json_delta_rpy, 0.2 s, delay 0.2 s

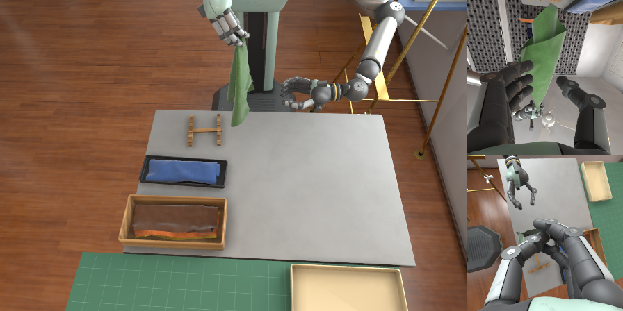R 630 -31 1215, 31 53 -79, 95 -15 26, 0, tips 0 -3 144, 23 -8 143, 0 11 150, -23 -5 143. L 632 126 983, 9 -99 -6, 100 9 1, 37, tips 0 28 145, 23 -26 147, 0 -27 147, -23 -27 147. Base. Camera 1451 35 1870, -54 -7 -84, -7 100 -4

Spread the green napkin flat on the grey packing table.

{"right": {"position": {"x": 0.6, "y": 0.0, "z": 0.7}, "rotation": {"roll": 1.2, "pitch": 2.3, "yaw": -2.9}}}
